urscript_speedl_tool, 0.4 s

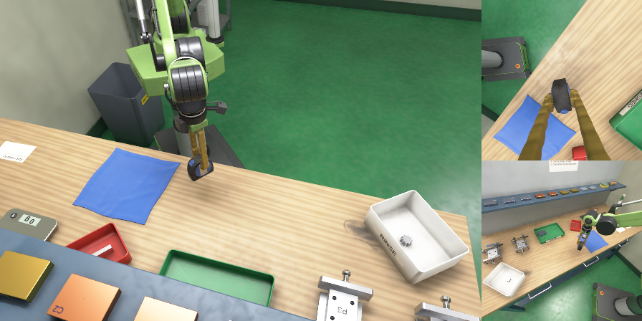R -129 701 626, -1 100 1, 57 1 -82, 31. Camera 837, -2 75 66, 100 2 0

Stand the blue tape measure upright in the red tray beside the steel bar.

speedl(in_tool([-0.222, 0.005, -0.006, 0.00, 0.00, 0.00]), a=5)
rq_move(207)
